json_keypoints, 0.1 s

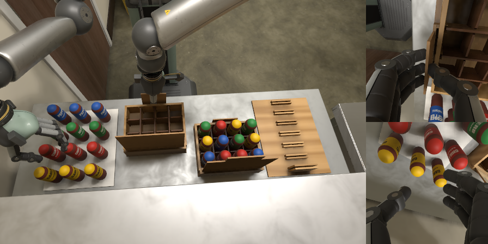R 649 -274 213, 22 18 -96, -59 81 1, 48, tips 0 -33 145, 23 32 146, 0 32 146, -23 32 146. L 440 4 116, -13 -8 -99, 99 -3 -13, 0, tips 0 8 145, 23 -7 146, 0 -7 147, -23 -7 146. Base. Camera 832 68 769, -39 4 -92, 8 100 1
{"right": {"points": [622.6, -295.1, 328.0, 669.4, -301.1, 212.6, 629.3, -246.7, 213.3], "thumb": [0.0, -33.3, 144.6], "index": [23.0, 32.0, 146.3], "middle": [0.0, 32.0, 146.3], "ring": [-23.0, 32.0, 146.3]}, "left": {"points": [455.3, 13.7, 234.8, 449.8, 4.0, 114.9, 430.0, 4.6, 117.4], "thumb": [0.0, 8.5, 144.6], "index": [23.0, -7.4, 146.2], "middle": [0.0, -7.0, 146.6], "ring": [-23.0, -7.0, 146.4]}, "base": [0.0, 0.0, 0.000]}

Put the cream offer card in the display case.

{"right": {"points": [622.6, -295.0, 327.9, 669.4, -301.3, 212.5, 629.3, -246.7, 213.2], "thumb": [0.0, -33.3, 144.7], "index": [23.0, 32.4, 147.1], "middle": [0.0, 32.4, 147.1], "ring": [-23.0, 32.4, 147.1]}, "left": {"points": [457.2, 11.7, 231.0, 453.5, 2.8, 110.9, 433.7, 3.5, 113.2], "thumb": [0.0, -17.3, 129.1], "index": [23.0, 4.7, 140.5], "middle": [0.0, 7.9, 139.6], "ring": [-23.0, 6.8, 140.2]}}
